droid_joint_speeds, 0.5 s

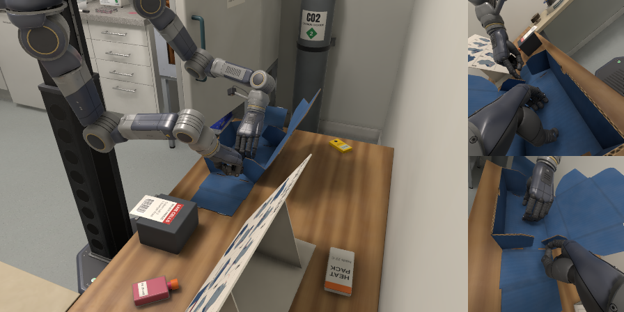R joints -41 18 41 89 15 -82 -54, 471 -67 845, -1 -5 -100, 59 81 -5, 0, tips 32 78 95, 29 110 121, 5 40 64, -10 37 59, -22 38 54. L joints 47 36 -69 73 69 -79 -78, 453 139 817, 1 0 -100, 0 100 0, 54, tips 16 -12 124, 21 -85 125, 4 -79 125, -12 -81 122, -28 -83 109. Torso joints 642. Base. Camera 841 -853 1507, -33 76 -56, 92 39 -1

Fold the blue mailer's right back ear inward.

[0.50, 0.39, 0.27, -0.67, 0.34, -0.13, -0.39, 1.00, 0.000, 0.000, 0.000, 0.000, 0.000, 0.000, 0.000, 0.000, 0.000, 0.000, 0.000, 0.000, 0.000, 0.000, 0.000, 0.00, 0.00, 0.00, 0.00, 0.00, 0.00, 0.00, 0.60, 0.000, 0.000, 0.000, 0.000, 0.000, 0.000, 0.000, 0.000, 0.000, 0.000, 0.000, 0.000, 0.000, 0.000, 0.000, 0.000, 0.000, 0.000, 0.000]
